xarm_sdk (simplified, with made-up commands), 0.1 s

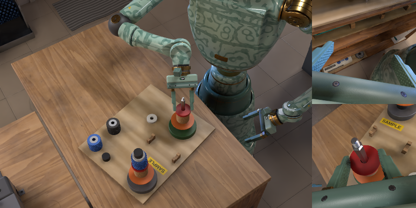R 491 -13 1007, 65 38 -66, 51 -86 1, 52. L 291 203 737, 35 -70 -63, -91 -42 -4, 110. Base. Camera 1275 352 2196, -51 -31 -80, -48 88 -4
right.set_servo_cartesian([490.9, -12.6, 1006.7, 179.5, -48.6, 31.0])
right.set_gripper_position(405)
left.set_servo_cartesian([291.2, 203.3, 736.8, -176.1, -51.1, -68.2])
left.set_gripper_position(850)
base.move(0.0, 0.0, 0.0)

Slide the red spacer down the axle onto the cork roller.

right.set_servo_cartesian([491.2, -12.5, 1006.3, 179.5, -48.6, 31.1])
right.set_gripper_position(560)
left.set_servo_cartesian([291.3, 203.3, 736.7, -176.0, -51.1, -68.2])
